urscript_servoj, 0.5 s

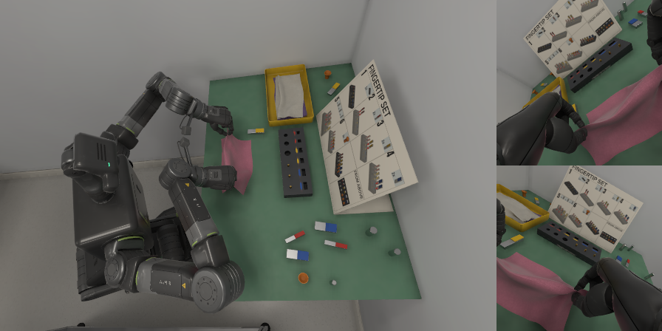R joints 128 32 -82 126 75 -101 114, 465 -62 96, 12 19 -98, 95 -32 5, 0, tips 15 41 123, 16 57 125, 6 45 64, -10 43 56, -22 41 51. L joints 107 42 -61 117 71 -93 50, 521 118 95, 5 0 -100, -94 33 -5, 0, tips 16 -40 123, 17 -55 124, 6 -45 62, -10 -43 56, -22 -42 51. Torso joints 116. Base. Camera 502 -440 846, 5 46 -89, 92 -37 -14
servoj([2.2345, 0.5576, -1.4238, 2.2062, 1.3152, -1.7558, 1.9880]) # right
rq_move(255) # right
set_thumb([0.015, 0.041, 0.123]) # right
set_index([0.016, 0.057, 0.125]) # right
set_middle([0.006, 0.045, 0.064]) # right
set_ring([-0.010, 0.043, 0.056]) # right
set_little([-0.022, 0.041, 0.051]) # right
servoj([1.8739, 0.7309, -1.0710, 2.0417, 1.2461, -1.6189, 0.8806]) # left
rq_move(255) # left
set_thumb([0.016, -0.040, 0.123]) # left
set_index([0.017, -0.055, 0.124]) # left
set_middle([0.006, -0.045, 0.062]) # left
set_ring([-0.010, -0.043, 0.056]) # left
set_little([-0.022, -0.042, 0.051]) # left
set_torso([0.116])
set_base([0.000, 0.000, 0.0000])

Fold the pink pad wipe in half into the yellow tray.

servoj([2.3872, 0.4679, -1.4252, 2.0414, 1.3826, -1.7488, 1.9434]) # right
set_thumb([0.016, 0.047, 0.122]) # right
set_index([0.017, 0.051, 0.123]) # right
set_middle([0.006, 0.045, 0.063]) # right
set_ring([-0.011, 0.043, 0.056]) # right
set_little([-0.021, 0.041, 0.051]) # right
servoj([1.9753, 0.7251, -1.0128, 1.8837, 1.3053, -1.6324, 0.7067]) # left
set_thumb([0.017, -0.052, 0.118]) # left
set_index([0.019, -0.043, 0.119]) # left
set_little([-0.021, -0.042, 0.051]) # left
